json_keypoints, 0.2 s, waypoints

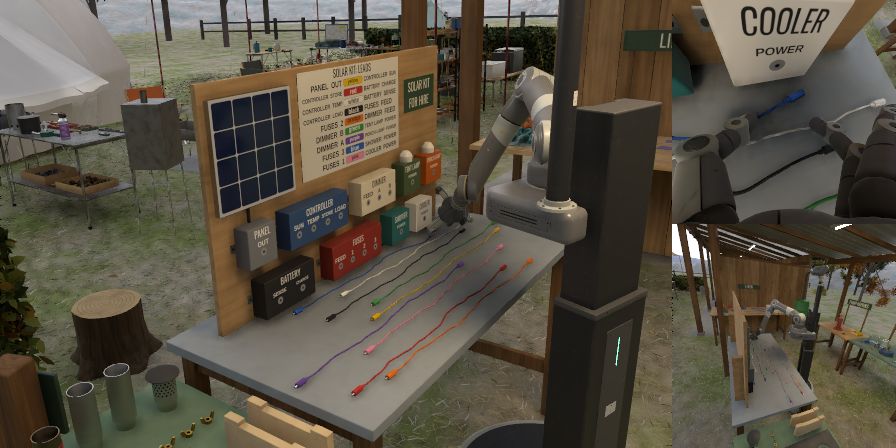R 699 -211 33, 66 -18 -73, -4 -98 19, 70, tips 0 -48 175, 30 123 159, 0 46 177, -30 123 159. Base. Camera -923 1364 851, 78 -53 -33, -57 -82 -4
{"arm": {"points": [620.5, -189.6, 121.2, 701.4, -166.5, 24.5, 697.4, -254.7, 42.0], "thumb": [0.0, -47.7, 174.6], "index": [30.3, 122.8, 158.7], "middle": [0.0, 45.7, 176.7], "ring": [-30.3, 122.8, 158.7]}, "base": [0.0, 0.0, 0.000]}

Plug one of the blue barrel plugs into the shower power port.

{"arm": {"points": [593.0, -192.1, 121.0, 673.7, -169.1, 24.1, 669.8, -257.2, 41.7], "thumb": [0.0, -47.3, 174.0], "index": [30.3, 124.8, 156.9], "middle": [0.0, 45.6, 176.8], "ring": [-30.3, 124.8, 156.9]}}
